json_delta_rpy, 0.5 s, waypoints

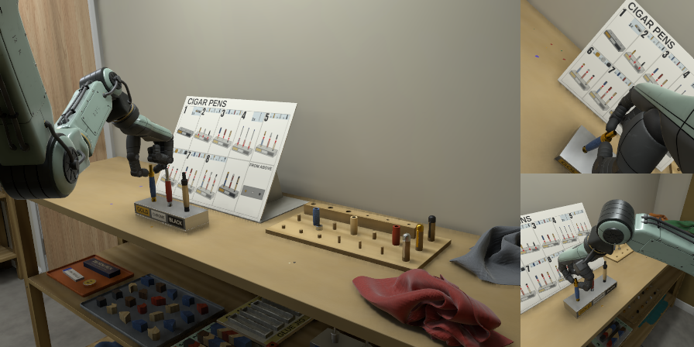R 400 492 104, 3 -3 -100, 89 45 1, 10, tips 23 35 128, 24 74 130, 8 54 76, -13 52 68. Camera 134 -702 414, 41 88 -26, 90 -43 -4

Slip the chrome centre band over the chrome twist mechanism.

{"arm": {"position": {"x": 0.2, "y": -0.3, "z": 18.4}, "grip": 0.11, "thumb": {"thumb_x": -0.6, "thumb_y": -1.0, "thumb_z": 0.4}, "index": {"index_x": -0.5, "index_y": 4.8, "index_z": 0.7}, "middle": {"middle_x": 0.0, "middle_y": -1.4, "middle_z": 13.0}, "ring": {"ring_x": 0.0, "ring_y": -2.9, "ring_z": 10.0}}}
